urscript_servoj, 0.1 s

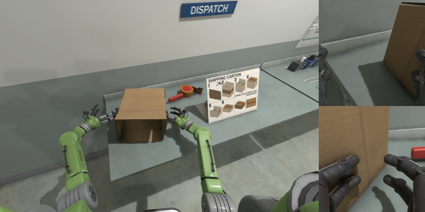R joints 8 -19 49 62 88 -52 35, 649 -105 88, 81 57 -16, 55 -82 -13, 36, tips 18 -26 146, 18 26 146, -18 26 146, -18 -26 146. L joints 30 0 39 51 100 -68 26, 685 300 95, 88 -46 -13, -46 -89 5, 126, tips 18 74 147, 18 -74 147, -18 -74 147, -18 74 147. Torso joints 703. Base. Camera 114 -5 702, 70 -5 -72, -7 -100 0
servoj([0.1393, -0.3320, 0.8638, 1.0806, 1.5338, -0.9077, 0.6038]) # right
rq_move(183) # right
set_thumb([0.018, -0.026, 0.146]) # right
set_index([0.018, 0.026, 0.146]) # right
set_middle([-0.018, 0.026, 0.146]) # right
set_ring([-0.018, -0.026, 0.146]) # right
servoj([0.5179, 0.0035, 0.6798, 0.8912, 1.7423, -1.1804, 0.4618]) # left
rq_move(0) # left
set_thumb([0.018, 0.074, 0.147]) # left
set_index([0.018, -0.074, 0.147]) # left
set_middle([-0.018, -0.074, 0.147]) # left
set_ring([-0.018, 0.074, 0.147]) # left
set_torso([0.703])
set_base([0.000, 0.000, 0.0000])

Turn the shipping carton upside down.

servoj([0.1396, -0.3353, 0.8647, 1.0839, 1.5352, -0.9085, 0.6030]) # right
rq_move(182) # right
set_middle([-0.018, 0.025, 0.146]) # right
set_ring([-0.018, -0.027, 0.146]) # right
servoj([0.5049, 0.0151, 0.6754, 0.8843, 1.7247, -1.1534, 0.4577]) # left
set_middle([-0.018, -0.073, 0.147]) # left
set_base([0.000, 0.000, 0.0001])
